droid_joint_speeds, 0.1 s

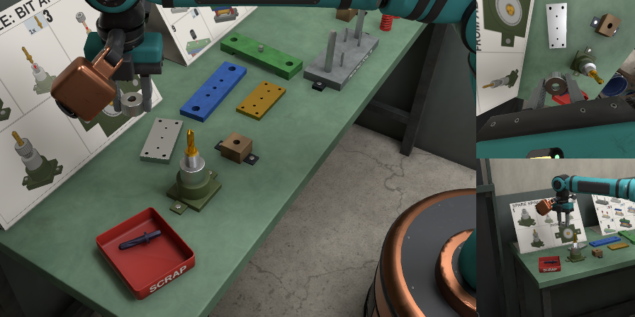R joints 26 18 70 0 91 -87, 763 -337 176, 1 0 -100, -88 48 -1, 37. Camera 968 392 779, -34 -62 -70, -88 48 0

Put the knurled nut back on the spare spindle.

[-0.11, -0.31, 0.41, 0.00, -0.12, -0.60, 0.75]
